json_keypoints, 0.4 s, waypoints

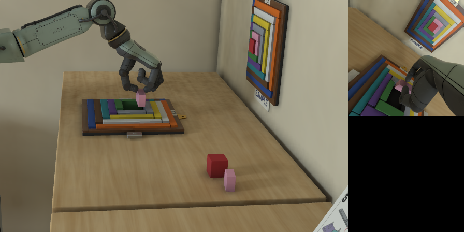R 292 356 68, -3 0 -100, 70 71 -2, 6, tips 22 37 129, 24 70 131, 8 54 76, -13 51 67. Base. Camera 1295 -821 542, -57 75 -33, 79 61 5
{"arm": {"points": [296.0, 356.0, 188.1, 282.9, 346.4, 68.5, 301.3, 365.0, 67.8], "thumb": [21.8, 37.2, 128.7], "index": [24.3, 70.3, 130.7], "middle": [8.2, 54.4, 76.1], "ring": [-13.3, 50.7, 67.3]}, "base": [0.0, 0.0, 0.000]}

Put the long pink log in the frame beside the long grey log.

{"arm": {"points": [295.8, 357.4, 179.4, 284.3, 350.2, 59.8, 298.5, 364.3, 59.3], "thumb": [22.7, 43.9, 125.7], "index": [25.3, 64.4, 127.6], "middle": [8.2, 54.5, 76.1], "ring": [-13.2, 50.7, 67.2]}, "base": [0.0, -0.1, 0.000]}
